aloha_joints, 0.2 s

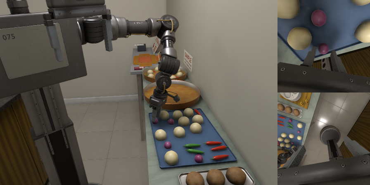R joints 149 -15 -131 79 -35 65 -163, 481 64 487, 0 0 -100, 0 -100 0, 110. L joints 82 79 -124 120 -52 -9 148, 273 444 35, -10 -17 -98, 41 -90 12, 41. Torso joints 922. Base. Camera 909 -89 578, -74 51 -43, 59 81 -6
[1.434, 1.372, -2.164, 2.095, -0.906, -0.165, 2.589, 0.38, 2.595, -0.269, -2.289, 1.379, -0.613, 1.135, -2.852, 1.00, 0.922, 0.000, 0.000, 0.000]

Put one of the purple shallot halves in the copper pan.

[1.399, 1.361, -2.170, 2.069, -0.858, -0.172, 2.564, 0.35, 2.596, -0.268, -2.289, 1.380, -0.613, 1.134, -2.851, 1.00, 0.922, 0.000, 0.000, 0.000]
